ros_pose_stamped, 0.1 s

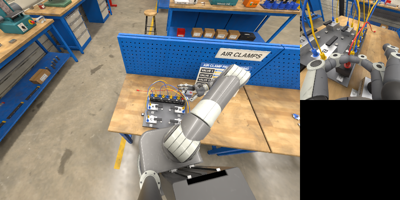R 455 -245 117, -1 92 -39, 100 4 9, 0, tips 0 -13 160, 30 97 175, 0 5 160, -30 97 175. Base. Camera 6 144 894, 51 -10 -85, -19 -98 0
pose: {position: {x: 0.4553, y: -0.2454, z: 0.1174}, orientation: {x: -0.559, y: -0.619, z: -0.406, w: 0.372}}
gripper: {position: 0.0000}
thumb: {thumb_x: 0.0000, thumb_y: -0.0127, thumb_z: 0.1601}
index: {index_x: 0.0303, index_y: 0.0971, index_z: 0.1753}
middle: {middle_x: 0.0000, middle_y: 0.0047, middle_z: 0.1605}
ring: {ring_x: -0.0303, ring_y: 0.0971, ring_z: 0.1755}
base: {forward: 0.0000, left: 0.0000, turn_left: 0.000}

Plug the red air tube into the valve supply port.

pose: {position: {x: 0.4522, y: -0.2459, z: 0.1103}, orientation: {x: -0.559, y: -0.620, z: -0.405, w: 0.373}}
gripper: {position: 0.0002}
thumb: {thumb_x: 0.0000, thumb_y: 0.0143, thumb_z: 0.1381}
index: {index_x: 0.0303, index_y: 0.0951, index_z: 0.1763}
middle: {middle_x: 0.0000, middle_y: -0.0333, middle_z: 0.1255}
ring: {ring_x: -0.0303, ring_y: 0.0952, ring_z: 0.1762}
base: {forward: -0.0001, left: 0.0000, turn_left: 0.000}
